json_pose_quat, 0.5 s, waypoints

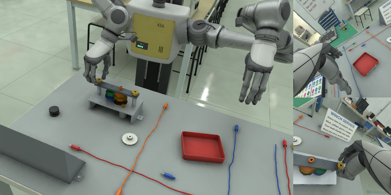R 581 -84 125, -1 1 -100, 89 -45 -1, 28, tips 15 29 134, 26 72 135, 7 73 136, -11 43 71. L 601 413 245, 0 0 -100, -100 0 0, 104, tips 9 10 133, 25 -112 135, 6 -113 135, -11 -113 131. Camera 1286 244 648, -78 -15 -61, -27 96 11
{"right": {"position": [0.581, -0.084, 0.125], "rotation": [0.007, -0.852, -0.524, -0.001], "gripper": 0.028, "thumb": [0.015, 0.029, 0.134], "index": [0.026, 0.072, 0.135], "middle": [0.007, 0.073, 0.136], "ring": [-0.011, 0.043, 0.071]}, "left": {"position": [0.601, 0.413, 0.245], "rotation": [0.001, 0.707, -0.707, -0.001], "gripper": 0.104, "thumb": [0.009, 0.010, 0.133], "index": [0.025, -0.112, 0.135], "middle": [0.006, -0.113, 0.135], "ring": [-0.011, -0.113, 0.131]}}

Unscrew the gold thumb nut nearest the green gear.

{"right": {"position": [0.582, -0.084, 0.125], "rotation": [-0.001, -1.000, -0.013, -0.001], "gripper": 0.027, "thumb": [0.015, 0.028, 0.134], "ring": [-0.011, 0.044, 0.071]}, "left": {"position": [0.601, 0.413, 0.246], "rotation": [0.001, 0.707, -0.707, 0.000]}}
